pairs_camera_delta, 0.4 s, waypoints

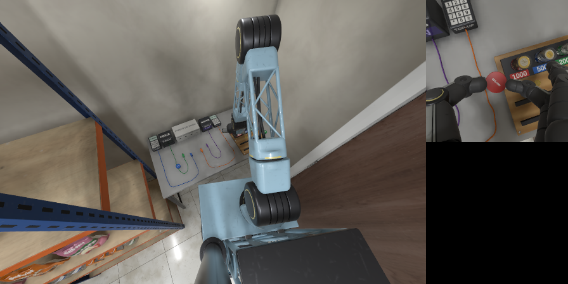R 151 -88 1128, -2 10 99, 99 -11 3, 30, tips 0 -29 158, 30 96 176, 0 24 160, -30 95 176. Base. Camera 1828, 0 -52 -85

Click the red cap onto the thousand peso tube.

position x=+51 y=-37 z=+26 rotation rx=+0.1 ry=+0.9 rz=+0.5 grip=-15 thumb thumb_x=+0 thumb_y=+6 thumb_z=-2 index index_x=+0 index_y=+0 index_z=-1 middle middle_x=+0 middle_y=-8 middle_z=-3 ring ring_x=+0 ring_y=+0 ring_z=+0 | base forward=+0 left=+0 turn_left=+0.0
